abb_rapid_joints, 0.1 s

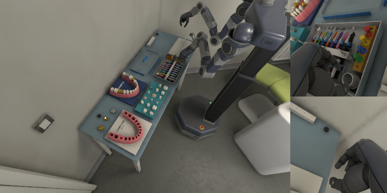R joints 17 22 4 102 7 -88 -13, 507 -324 172, 0 0 -100, 99 -11 0, 9, tips 14 29 125, 16 64 126, 6 44 74, -10 41 66, -21 39 59. L joints -41 19 -20 83 -31 -111 100, 371 -18 62, 0 0 -100, -65 -76 0, 19, tips 15 -23 125, 15 -70 126, 7 -44 67, -10 -41 60, -22 -40 54. Torso joints 711. Base. Camera 191 1031 1025, 25 -47 -84, -88 -47 0
T_ROB_R: MoveAbsJ [16.9,22.2,4.4,102.0,7.4,-88.2,-12.8], vmax, fine, tool0;
T_ROB_R: g_MoveTo 9.4;
T_ROB_R: Set_thumb [14.4,29.4,124.7];
T_ROB_R: Set_index [15.6,63.8,125.5];
T_ROB_R: Set_middle [5.8,43.9,74.1];
T_ROB_R: Set_ring [-10.3,40.7,65.5];
T_ROB_R: Set_little [-21.2,39.2,59.3];
T_ROB_L: MoveAbsJ [-40.6,19.2,-20.4,83.4,-30.5,-111.3,99.6], vmax, fine, tool0;
T_ROB_L: g_MoveTo 19.0;
T_ROB_L: Set_thumb [15.4,-23.0,124.5];
T_ROB_L: Set_index [15.1,-70.3,125.6];
T_ROB_L: Set_middle [6.6,-43.7,67.1];
T_ROB_L: Set_ring [-10.3,-40.8,60.0];
T_ROB_L: Set_little [-21.6,-40.2,54.2];
Set_torso [710.5];
Set_base [0.0,0.0,0.0];

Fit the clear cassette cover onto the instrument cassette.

T_ROB_R: MoveAbsJ [17.0,22.3,4.4,102.0,7.4,-88.4,-12.8], vmax, fine, tool0;
T_ROB_R: Set_thumb [14.7,30.1,123.9];
T_ROB_R: Set_index [15.5,63.6,125.5];
T_ROB_R: Set_middle [5.7,44.0,74.3];
T_ROB_R: Set_ring [-10.4,40.9,65.5];
T_ROB_R: Set_little [-21.6,39.3,58.7];
T_ROB_L: MoveAbsJ [-46.7,20.8,-12.6,87.3,-34.4,-115.3,94.2], vmax, fine, tool0;
T_ROB_L: g_MoveTo 18.9;
T_ROB_L: Set_thumb [15.3,-22.3,124.7];
T_ROB_L: Set_middle [6.6,-43.7,73.1];
T_ROB_L: Set_ring [-10.3,-40.8,64.0];
T_ROB_L: Set_little [-21.5,-40.3,55.9];
Set_base [0.1,0.2,0.0];
